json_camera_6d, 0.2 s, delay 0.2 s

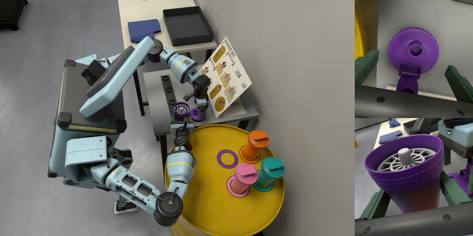R 20 -15 1184, -4 -65 75, 100 -2 3, 74. L 123 -51 1305, 0 60 80, -19 -79 59, 110. Base. Camera 1078, 1 -60 -80
{"right": {"position": [0.020, -0.015, 1.184], "rotation": [0.002, -0.755, -0.655, 0.999, -0.022, 0.029], "gripper": 0.074}, "left": {"position": [0.123, -0.051, 1.305], "rotation": [-0.982, 0.154, -0.110, -0.189, -0.786, 0.588], "gripper": 0.110}, "base": [0.000, 0.000, 0.000]}

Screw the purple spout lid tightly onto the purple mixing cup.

{"right": {"position": [0.020, -0.015, 1.184], "rotation": [0.002, -0.755, -0.655, 0.999, -0.022, 0.029], "gripper": 0.064}, "left": {"position": [0.123, -0.030, 1.333], "rotation": [-0.982, 0.153, -0.110, -0.188, -0.786, 0.589], "gripper": 0.110}, "base": [0.000, 0.000, 0.000]}
